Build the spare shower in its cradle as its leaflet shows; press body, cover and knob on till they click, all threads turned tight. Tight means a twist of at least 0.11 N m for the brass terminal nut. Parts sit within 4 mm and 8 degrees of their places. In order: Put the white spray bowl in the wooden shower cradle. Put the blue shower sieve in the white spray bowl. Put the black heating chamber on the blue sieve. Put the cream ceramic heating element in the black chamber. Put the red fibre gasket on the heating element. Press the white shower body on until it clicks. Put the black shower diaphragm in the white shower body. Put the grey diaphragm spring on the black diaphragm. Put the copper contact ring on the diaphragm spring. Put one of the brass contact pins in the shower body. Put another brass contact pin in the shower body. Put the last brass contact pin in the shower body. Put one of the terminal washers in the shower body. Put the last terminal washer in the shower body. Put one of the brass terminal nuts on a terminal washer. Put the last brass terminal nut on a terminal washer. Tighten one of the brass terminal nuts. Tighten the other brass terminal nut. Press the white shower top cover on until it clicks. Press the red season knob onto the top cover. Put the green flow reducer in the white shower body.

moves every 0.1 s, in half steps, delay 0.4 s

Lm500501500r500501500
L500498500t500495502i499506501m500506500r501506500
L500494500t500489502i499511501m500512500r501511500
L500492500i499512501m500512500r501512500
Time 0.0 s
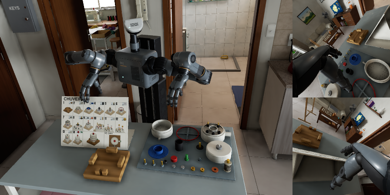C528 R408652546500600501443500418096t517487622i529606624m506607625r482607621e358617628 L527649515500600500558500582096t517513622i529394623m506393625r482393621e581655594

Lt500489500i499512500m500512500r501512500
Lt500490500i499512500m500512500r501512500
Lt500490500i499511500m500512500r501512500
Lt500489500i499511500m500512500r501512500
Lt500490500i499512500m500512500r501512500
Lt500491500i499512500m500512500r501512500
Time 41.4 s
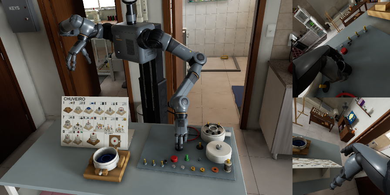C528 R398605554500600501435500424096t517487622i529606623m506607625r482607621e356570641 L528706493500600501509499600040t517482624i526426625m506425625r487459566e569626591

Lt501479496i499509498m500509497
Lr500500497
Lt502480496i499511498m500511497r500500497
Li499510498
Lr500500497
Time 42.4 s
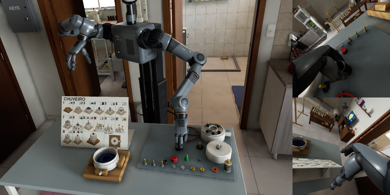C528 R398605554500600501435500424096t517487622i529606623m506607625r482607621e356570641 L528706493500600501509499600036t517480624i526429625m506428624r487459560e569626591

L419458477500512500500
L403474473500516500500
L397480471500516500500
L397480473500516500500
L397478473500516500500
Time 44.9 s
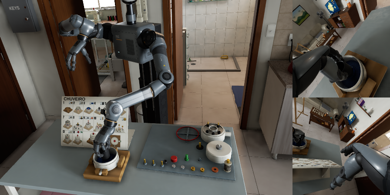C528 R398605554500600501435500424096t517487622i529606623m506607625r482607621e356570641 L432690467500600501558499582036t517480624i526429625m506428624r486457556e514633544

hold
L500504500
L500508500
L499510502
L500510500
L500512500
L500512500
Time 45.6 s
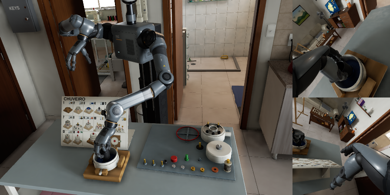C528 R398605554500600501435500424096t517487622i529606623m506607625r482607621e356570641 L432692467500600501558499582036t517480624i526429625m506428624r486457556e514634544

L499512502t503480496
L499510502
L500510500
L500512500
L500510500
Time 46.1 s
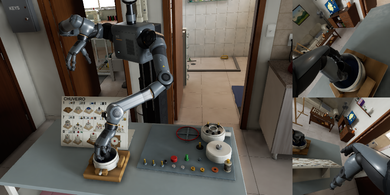C528 R398605554500600501435500424096t517487622i529606623m506607625r482607621e356570641 L432695467500600501558499582036t517480624i526429625m506428624r486457556e513635545

hold
L502502501
hold
hold
Lt501485497i499507499m500507498
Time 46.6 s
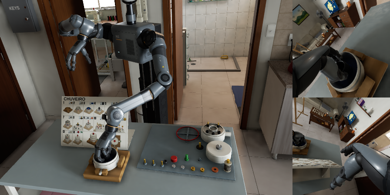C528 R398605554500600501435500424096t517487622i529606623m506607625r482607621e356570641 L432698467500600501558499582036t517480624i526429625m506428624r486457556e512636545

Lt500495499i500503499m500503499
Lt500501500i500499500m500499500
Lt500501500i500499500m500499500
L500502500t500501500i500498500m500498500
Lt500502500i500498500m500498500
Lt500505500i501494500m500495500r500501502
Lt500504500r500501505
Lt500502500r500502506
Lr500502506
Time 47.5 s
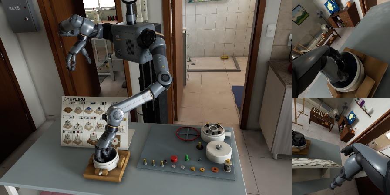C528 R398605554500600501435500424096t517487622i529606623m506607625r482607621e356570641 L432698467500600501558499582040t517482624i526427625m506426625r486457556e512636545

Lt500499500r500501505
Lr500500504
hold
hold
L500478500e509490493
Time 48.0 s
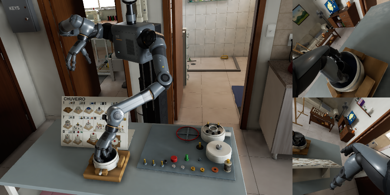C528 R398605554500600501435500424096t517487622i529606623m506607625r482607621e356570641 L432698467500600501558499582049t517486624i526421625m506421625r487460562e512636545

L502454501t499497500i500503500m500503500e517482490
L513430499500498500500t499492500i499508500m500508500e529478488
L533424498500494500500t500498500i500501500m500501500
L566446497500488500500t501492499i500503500m500503499r500500499
L594474491500480500500t500497500i500504500m500504500r500500501
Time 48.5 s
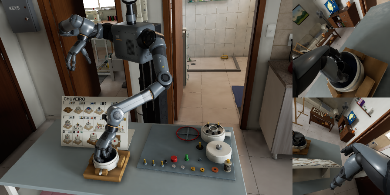C528 R398605554500600501435500424096t517487622i529606623m506607625r482607621e356570641 L432695467500600501558499582048t517485624i526421625m506421625r487460566e514634544

L610494489501476498500t500496500r500500501
L612500490501478498500t500497500i500505500m500504500
L612502492500478500500t500497500i500502500m500501500
L612502492500478500500t501489498i500506499m500505499r500500497
L610502489501478498500t500499500i500501500m500501500r500500499
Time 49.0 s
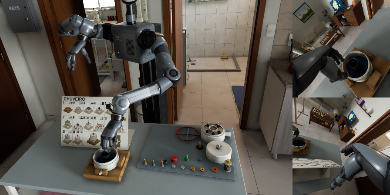C528 R398605554500600501435500424096t517487622i529606623m506607625r482607621e356570641 L445682466500600500550500587034t517477623i526427625m506427624r487460566e526630545

L610500489501478498500t500494498i500504499m500504499r500500499e552474526
L610500489500478500500t499505501i500498501m500499501r500500501e551474528
L612502490500478500500r500500501e546478530
L610502491500478500500e540482529
L610500491501478498500i500499500
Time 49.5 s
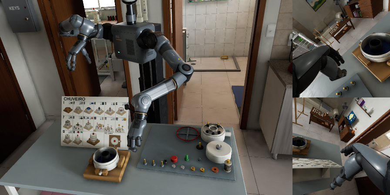C528 R398605554500600501435500424096t517487622i529606623m506607625r482607621e356570641 L475682463500600500530500595021t518470623i525434624m506433624r487460565e544627552

L610502491501478498500
L610502489500478500500
L610502491500478500500
L610502491501478498500
L610500491501478498500
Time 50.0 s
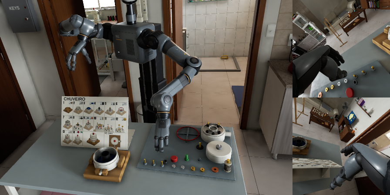C528 R398605554500600501435500424096t517487622i529606623m506607625r482607621e356570641 L506682460500600500510499599026t517475624i525432625m506432625r487460566e556621560

L610500489498478499500e514486512
L612502490498478499500
L610502491500478500500
L610500491501478498500
L610500489499478497500
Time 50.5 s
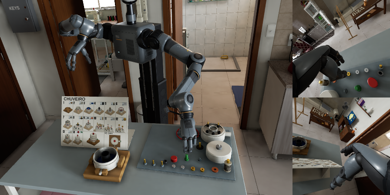C528 R398605554500600501435500424096t517487622i529606623m506607625r482607621e356570641 L536682457500600501489499599027t516475624i525432625m506432625r487460566e562618565

L606502490498478499500
L599508491500480500500
L574526494501484498500
L545542497499490497500
L520542498
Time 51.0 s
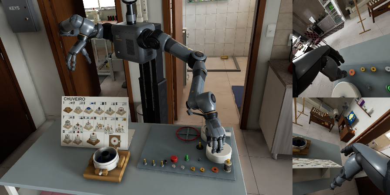C528 R398605554500600501435500424096t517487622i529606623m506607625r482607621e356570641 L566682454500600500469500595027t517475624i525432625m506432625r487460566e563616566

L504530500
L498518499500500500500
L499512502
hold
hold
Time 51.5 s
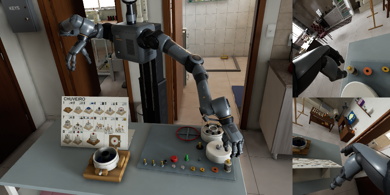C528 R398605554500600501435500424096t517487622i529606623m506607625r482607621e356570641 L584689452500600500458500591027t517475624i525432625m506432625r487460566e558619561

hold
L492512494
L484526491
L488534493
L497530497
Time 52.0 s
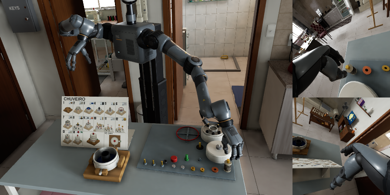C528 R398605554500600501435500424096t517487622i529606623m506607625r482607621e356570641 L584692452500600500458500591027t517475624i525432625m506432625r487460566e556621560

L500518500
hold
hold
Lt500497500i500504500m500503500
Lt500494500i499506500m500506500
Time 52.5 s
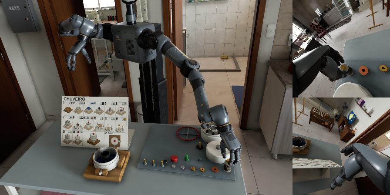C528 R398605554500600501435500424096t517487622i529606623m506607625r482607621e356570641 L581699451500600500458500591027t517475624i525432625m506432625r487460566e551624557

Li499506500
Lt500495500i499507500m500500499
Lt500496500i499507500
Lt500495500i499507500
Lt501497499i500503499m500501500
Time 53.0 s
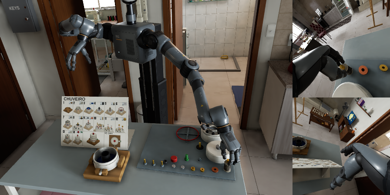C528 R398605554500600501435500424096t517487622i529606623m506607625r482607621e356570641 L581699451501600500458500591021t517472624i525435625m506434625r487460566e551624557

Lt501494498i500505498m500504500r500500499
Lt501494498r500500498
Lt501493498i500505498m500505499r500500497
Lt501494499r500500497
Lt500494498i500503499r500500497
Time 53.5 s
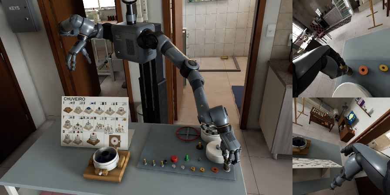C528 R398605554500600501435500424096t517487622i529606623m506607625r482607621e356570641 L581699451501600500458500591013t516467624i524442626m506435624r487460566e551624557

Lt500493498m500504498r500500497
L500496500t500492498i500503500m500505498r500500497
L500478500t500492497i500503499m500506497r500500497
L495458502500502500500t501491497i500504499m500507498r500499498
L472446504500510500500t501490496m500508497r500499498
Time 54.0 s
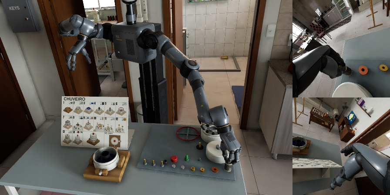C528 R398605554500600501435500424096t517487622i529606623m506607625r482607621e356570641 L581699451501600500458500591004t517463623i524447623m506438624r487460563e551624557

L447448508500520500500e542468528
L420460510500528500500t501489497m500508497r500499498e538472529
L400476513500534500500t501487495i500504498m500509496e527482524
L391484511501538503500t501486495i500505498m500510496r500499499
L390482509501540503500t501485494i499507497
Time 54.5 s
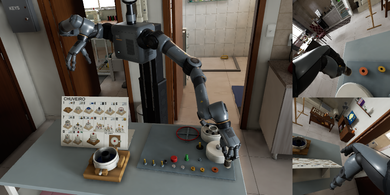C528 R398605554500600501435500424096t517487622i529606623m506607625r482607621e356570640 L578691451501600500463500593001t517461622i524449624m506438624r487459558e559619562

L391484511501538503500m500511496
L391484513501538503500
L391484513499540502500
L391482511499538502500
L392482510499538502500
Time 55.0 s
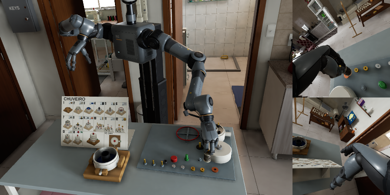C528 R398605554500600501435500424096t517487622i529606623m506607625r482607621e356570640 L553685454501600500491500600000t517461622i524450623m506438624r486458557e563616565

L392484510501538503500
L391484511501538503500e484488472
L393482512500538500500
L393482512499538502500
L393484512501538503500
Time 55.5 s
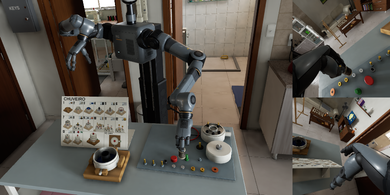C528 R398605554500600501435500424096t517487622i529606623m506607625r482607621e356570641 L524681457500600500526500596000t517461622i524450623m506439625r486458557e562614563

L394482510501538503500
L394482510499538502500
L393484512499536502500
L393482512500536500500
L393482512500538500500
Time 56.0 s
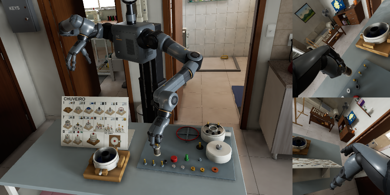C528 R398605554500600501435500424096t517487622i529606623m506607625r482607621e356570640 L495677461499600501559500581000t517461622i524450623m506439625r486458557e556613555

L394482510499538502500
L394482510501538503500
L394482510499538502500
L398486512499536502500
L407492511499534502500
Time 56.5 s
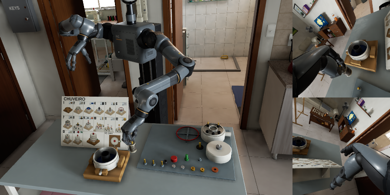C528 R398605554500600501435500424096t517487622i529606623m506607625r482607621e356570640 L465672464499600501583500555000t517461622i524450623m506439625r486458557e542617545

L430512508500524500500
L459532505500512500500t501486495m500512495
L484536502
L498528499499502502500
L502518501
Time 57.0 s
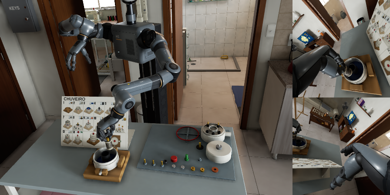C528 R398605554500600501435500424096t517487622i529606623m506607625r482607621e356570640 L437669467498600502597502523000t517461622i524450623m506439625r486458557e521619537

L500508500
L500504500
hold
hold
hold
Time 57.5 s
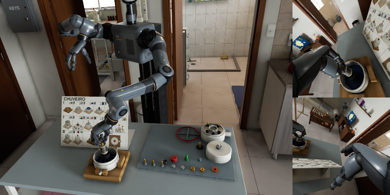C528 R398605554500600501435500424096t517487622i529606623m506607625r482607621e356570641 L432677468498600502599502517000t517461623i524450623m506439625r486458557e513622536

hold
L500500500
L500504500497500501500
L499508502
L501510503499500502500
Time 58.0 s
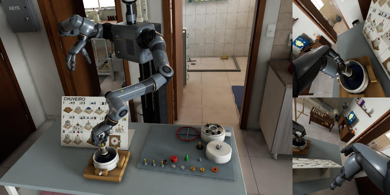C528 R398605554500600501435500424096t517487622i529606623m506607625r482607621e356570641 L432677468498600502598502517000t517461623i524450623m506439625r486458557e513622536

L502510501
L500512500
L499512502
L499510502
L500510500
